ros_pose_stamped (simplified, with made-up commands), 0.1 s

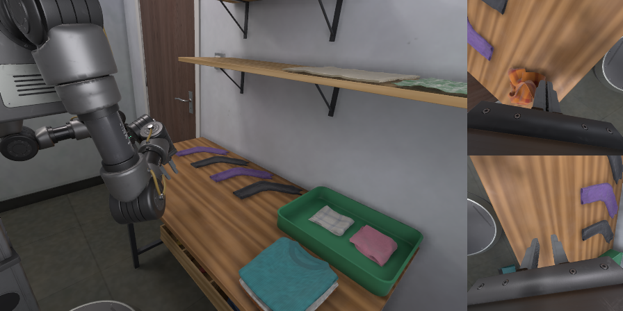R 404 -110 135, 41 -10 -91, 88 -20 42, 24. L 464 188 101, 37 -3 -93, -92 -10 -37, 2. Base. Camera -135 -745 585, 76 51 -41, 57 -82 5
right_pose: {position: {x: 0.4038, y: -0.1097, z: 0.1354}, orientation: {x: 0.764, y: 0.608, z: 0.133, w: 0.171}}
right_gripper: {position: 0.0244}
left_pose: {position: {x: 0.4642, y: 0.1879, z: 0.1014}, orientation: {x: -0.725, y: 0.661, z: -0.150, w: 0.119}}
left_gripper: {position: 0.0018}
base: {forward: 0.0000, left: 0.0000, turn_left: 0.000}

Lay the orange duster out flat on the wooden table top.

right_pose: {position: {x: 0.4037, y: -0.1095, z: 0.1355}, orientation: {x: 0.764, y: 0.608, z: 0.133, w: 0.171}}
left_pose: {position: {x: 0.4747, y: 0.1853, z: 0.1129}, orientation: {x: -0.771, y: 0.597, z: -0.184, w: 0.127}}
left_gripper: {position: 0.0001}
